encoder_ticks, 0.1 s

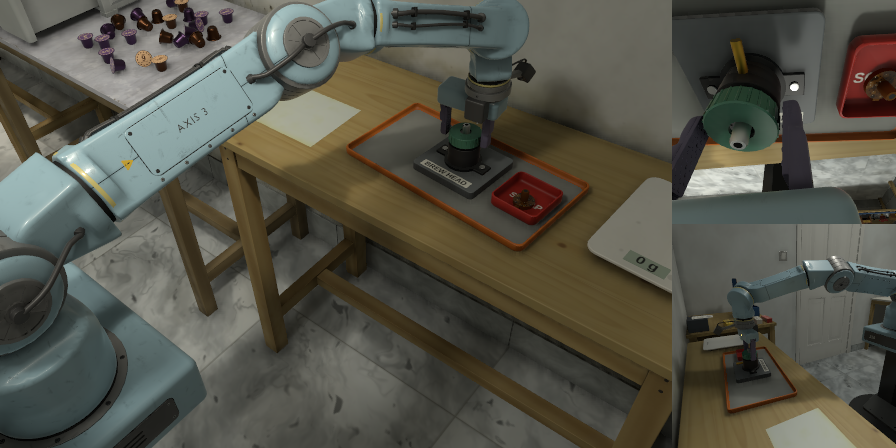R joints 1 76 -37 38 13 86 128, 765 -140 79, 2 0 -100, 5 -100 0, 63. Torso joints 480. Base. Camera -9 -534 698, 53 50 -68, 65 -76 -6
2061,2916,1624,2481,2201,3025,3502,63,480,0,0,2048

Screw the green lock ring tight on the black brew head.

2083,2927,1682,2426,2150,3019,3233,63,480,0,0,2048
